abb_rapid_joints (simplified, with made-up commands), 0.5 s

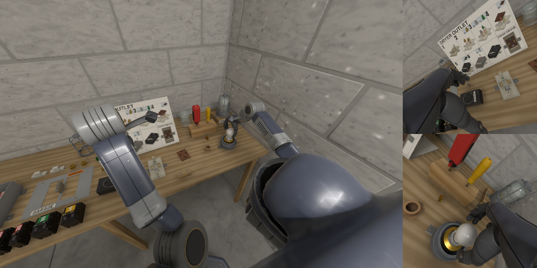R joints 82 63 -66 73 62 -66 -11, 492 -557 118, -1 0 -100, 99 -15 -1, 62, tips 15 8 124, 24 85 125, 6 86 125, -10 40 66, -21 39 59. L joints -68 68 44 93 -60 -97 -3, 493 -34 281, 0 0 -100, -100 0 0, 96, tips 15 12 123, 21 -106 124, 4 -106 125, -13 -107 122, -28 -104 102. Torso joints 640. Base. Camera 100 -53 648, 60 -44 -67, -59 -81 0
T_ROB_R: MoveAbsJ [82.4,62.6,-66.2,73.1,62.2,-66.0,-10.8], v10, fine, tool0;
T_ROB_R: g_MoveTo 62.5;
T_ROB_R: Set_thumb [15.2,7.7,123.9];
T_ROB_R: Set_index [24.0,84.7,124.9];
T_ROB_R: Set_middle [6.0,85.8,124.8];
T_ROB_R: Set_ring [-9.7,40.0,66.0];
T_ROB_R: Set_little [-21.3,39.2,59.3];
T_ROB_L: MoveAbsJ [-68.1,68.2,43.5,93.0,-59.8,-96.8,-2.9], v10, fine, tool0;
T_ROB_L: g_MoveTo 96.0;
T_ROB_L: Set_thumb [15.1,12.0,123.1];
T_ROB_L: Set_index [21.1,-105.7,124.2];
T_ROB_L: Set_middle [4.0,-106.2,125.3];
T_ROB_L: Set_ring [-12.5,-106.9,121.5];
T_ROB_L: Set_little [-28.1,-104.4,102.2];
Set_torso [639.7];
Set_base [0.0,0.0,0.0];

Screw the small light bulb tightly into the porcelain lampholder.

T_ROB_R: MoveAbsJ [69.1,72.0,-59.3,39.4,91.2,-85.8,-77.9], v300, fine, tool0;
T_ROB_R: g_MoveTo 50.3;
T_ROB_R: Set_thumb [15.2,14.7,123.9];
T_ROB_R: Set_index [24.0,78.7,124.9];
T_ROB_R: Set_middle [6.0,80.8,124.8];
T_ROB_R: Set_ring [-9.8,39.8,66.0];
T_ROB_R: Set_little [-21.1,39.2,58.7];
T_ROB_L: MoveAbsJ [-68.2,68.1,43.5,93.1,-59.8,-96.9,-3.0], v10, fine, tool0;
Set_base [0.0,-0.1,0.0];
